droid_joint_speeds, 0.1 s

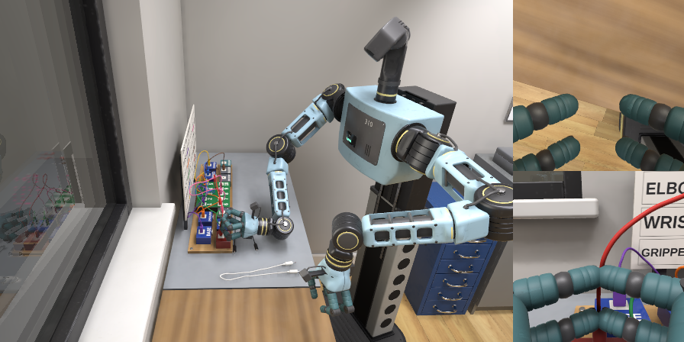R joints 52 6 -109 65 -34 -96 -147, 577 -67 99, 95 -29 11, -30 -96 -1, 0, tips 19 -4 109, 19 6 109, -19 6 108, -19 -6 108. L joints 108 81 -123 112 -97 69 -58, 434 380 135, 12 0 -99, 0 -100 0, 27, tips 19 22 109, 19 -21 109, -19 -22 109, -19 21 109. Torso joints 740. Base. Camera 839 910 854, -33 -81 -48, -93 35 4

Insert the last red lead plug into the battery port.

[-0.04, -0.04, -0.01, -0.11, -0.01, 0.04, 0.05, 1.00, 0.000, 0.000, 0.000, 0.000, 0.000, 0.000, 0.000, 0.000, 0.000, 0.000, 0.000, 0.000, 0.00, -0.01, 0.00, -0.01, 0.00, 0.00, 0.00, 0.76, 0.000, 0.000, 0.000, 0.000, 0.000, 0.000, 0.000, 0.000, 0.000, 0.000, 0.000, 0.000, 0.000, 0.000, 0.000, 0.00]
